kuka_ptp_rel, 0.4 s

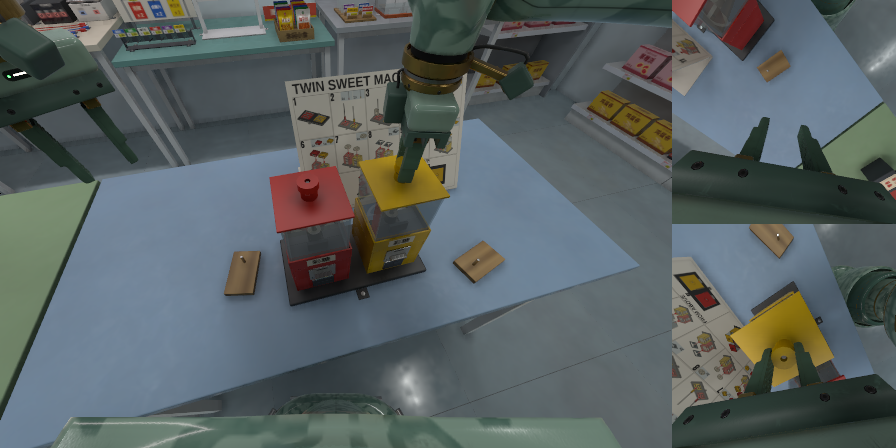R joints 125 30 -100 105 -103 106 134, 465 -104 251, 0 0 -100, -100 7 0, 29. L joints 143 61 -110 117 -105 119 -121, 417 288 298, -1 0 -100, -72 69 0, 41. Torso joints 254. Base. Head 0 54. Camera 175 0 499, 59 0 -81, 0 -100 0

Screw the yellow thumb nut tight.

R: PTP_REL {A1 0.01, A2 0.01, A3 0.02, A4 0.02, A5 0.04, A6 0.05, A7 0.05}
R: GRIP(39.9)
L: PTP_REL {A1 0.04, A2 0.05, A3 0.02, A4 0.08, A5 0.00, A6 0.03, A7 0.03}
